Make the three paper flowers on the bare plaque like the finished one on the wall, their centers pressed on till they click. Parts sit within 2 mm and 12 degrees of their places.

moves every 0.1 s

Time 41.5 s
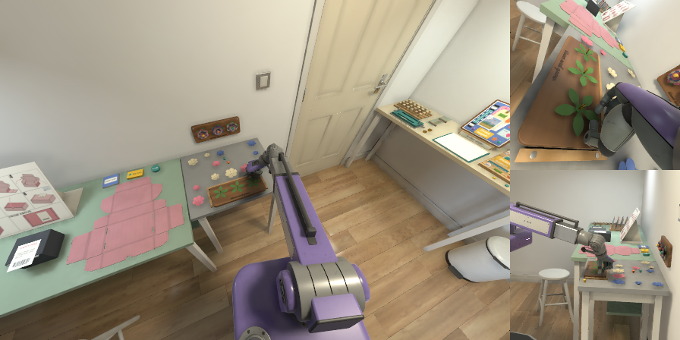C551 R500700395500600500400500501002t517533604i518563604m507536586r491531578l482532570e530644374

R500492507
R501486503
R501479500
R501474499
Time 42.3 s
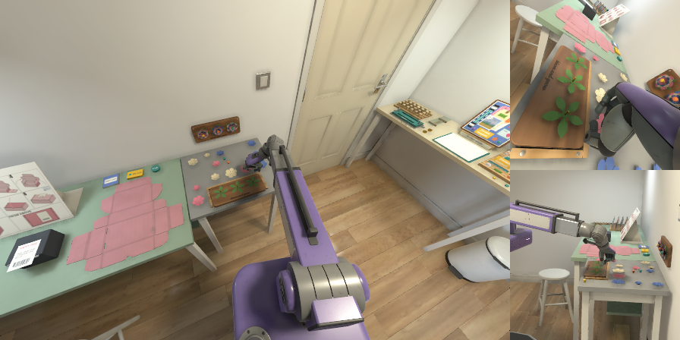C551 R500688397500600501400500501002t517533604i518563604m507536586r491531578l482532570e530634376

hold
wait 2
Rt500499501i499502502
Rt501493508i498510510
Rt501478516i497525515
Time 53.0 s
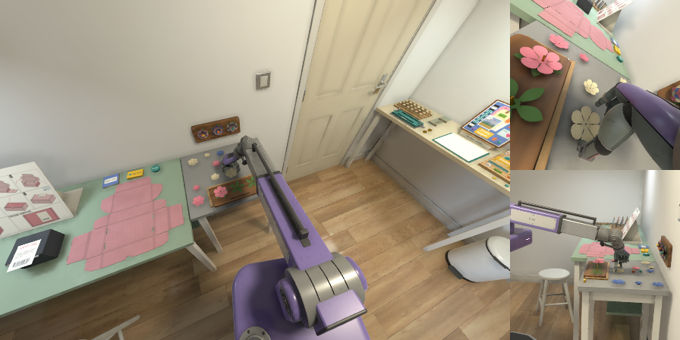C551 R466697406500600500400500499044t515504622i515591622m506536587r491532578l482532570e502642386

R501509500
R500508500
R500506499t500501500i500501500
R501504499t500504500i500498500
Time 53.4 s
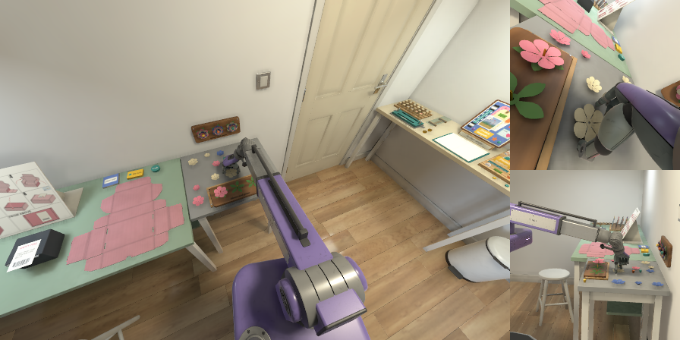C551 R466700406500600500400500499044t515504622i515591622m506536587r491532578l482532570e501645386

hold
R501501499t500504500
Rt500504500i500497500
Ri500494501
Ri500492501
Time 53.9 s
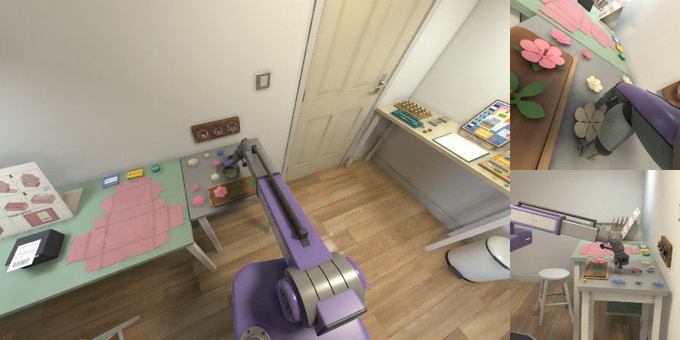C551 R466701406501600500400501499041t515505622i515587622m506536587r491532578l482532570e501645387

Ri500490501
hold
Rt501502501i499500500
Rt501501501i500501500m500500499r500499499l501500500
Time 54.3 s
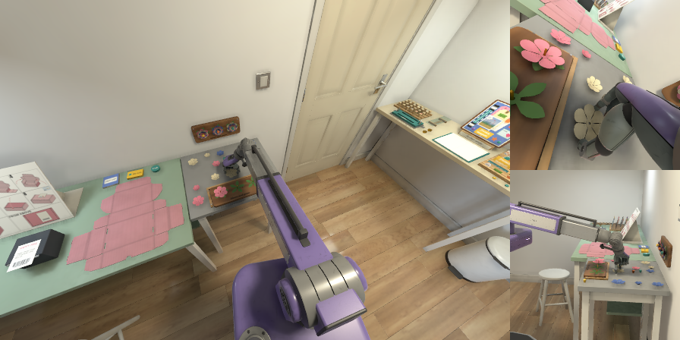C551 R466700406501600500400501499037t515506622i515579623m506536587r491532578l482532570e501645387

R501495499m500499499r500499498l501500499
R501488499t500501500i500498500m500499498
R504475497500497501500i500497500r500499498l501500499
R509465494500493501500t499501499
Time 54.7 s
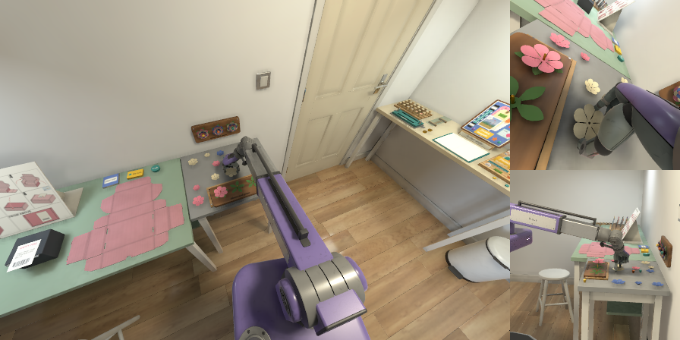C551 R467698406501600500400501499036t515506623i515580623m507536585r491531577l482532569e502642386

R520463487500490501500r500500498
R531470479500488500500
R540482473500488500500
R544491470500487500500
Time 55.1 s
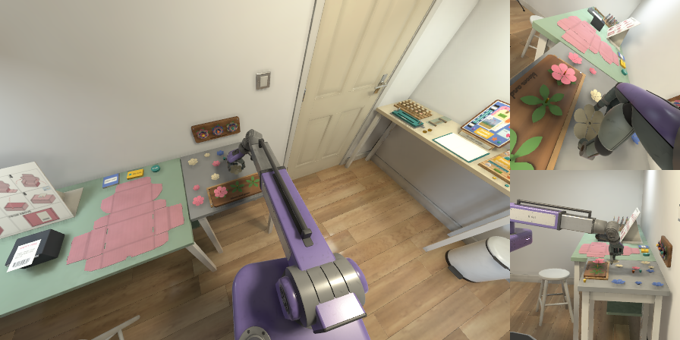C551 R477685399500600501401500483036t514506622i515579623m507535585r491531576l482532569e510632382

R543497470499487500500
R539499473499487499500
R528500481499489499500
R517500489499492500500
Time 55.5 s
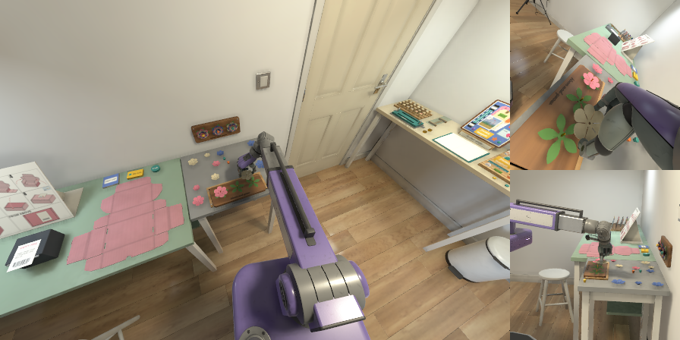C551 R491684389500600501406500467036t515506622i515579623m507535585r492531576l482532569e521631376

hold
hold
R501499499500500499500
R501499499
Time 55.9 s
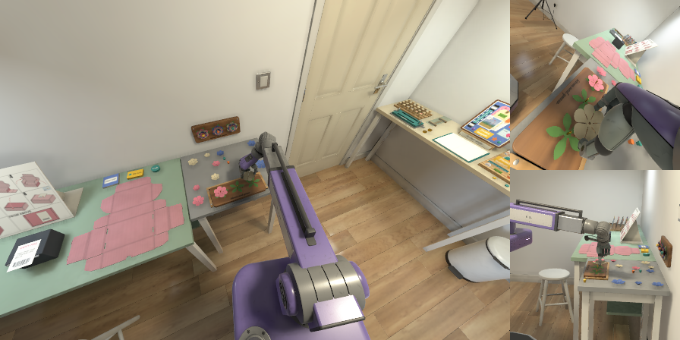C551 R493684388499600500407499464036t514506622i515579623m507535585r492531576l482532569e522631376

hold
R505502498
R514505496
R519508494
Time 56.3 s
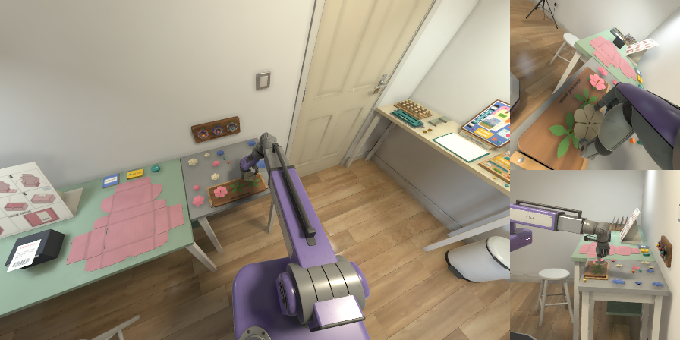C551 R495685387500600500407500464036t514506622i515579623m507535585r491531576l482532569e524632376

R515508495
R509508497
R504508499
R502508499
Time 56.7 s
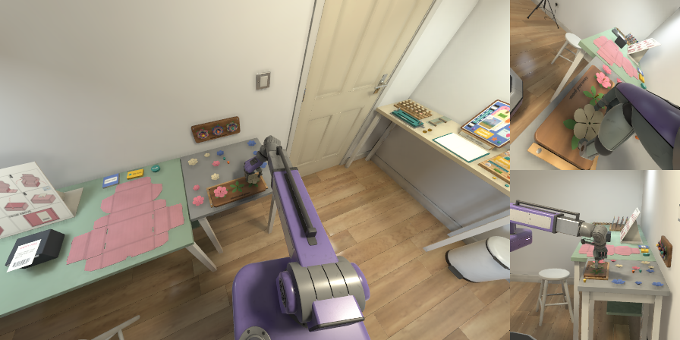C551 R499689386500600500407500464036t514506622i515579623m507535585r492531576l482532569e527635375

R501507499
R500507499
R500506500
R500505500
